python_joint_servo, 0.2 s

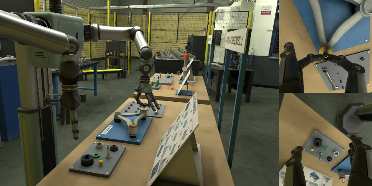R joints 117 74 -132 127 -72 -4 5, 374 -371 149, -1 0 -100, -71 71 1, 126, tips 0 -75 145, 23 74 147, 0 74 147, -23 74 147. L joints 93 34 -115 100 -65 -1 136, 512 178 93, 1 -2 -100, -94 33 -1, 14, tips 0 18 129, 23 -89 140, 0 -14 130, -23 -89 140. Torso joints 856. Base. Camera 857 -1073 499, -28 93 -24, 96 29 3
right.servo_j([2.036, 1.290, -2.310, 2.221, -1.265, -0.068, 0.089])
right.gripper.move(0.126)
right.move_thumb(0.000, -0.075, 0.145)
right.move_index(0.023, 0.074, 0.147)
right.move_middle(0.000, 0.074, 0.147)
right.move_ring(-0.023, 0.074, 0.147)
left.servo_j([1.630, 0.595, -2.012, 1.750, -1.138, -0.022, 2.375])
left.gripper.move(0.014)
left.move_thumb(0.000, 0.018, 0.129)
left.move_index(0.023, -0.089, 0.140)
left.move_middle(0.000, -0.014, 0.130)
left.move_ring(-0.023, -0.089, 0.140)
torso.move(0.856)
base.move(0.000, 0.000, 0.000)

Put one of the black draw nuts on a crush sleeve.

left.servo_j([1.631, 0.596, -2.012, 1.751, -1.138, -0.023, 2.376])
left.gripper.move(0.000)
left.move_thumb(0.000, 0.014, 0.127)
left.move_middle(0.000, -0.006, 0.125)
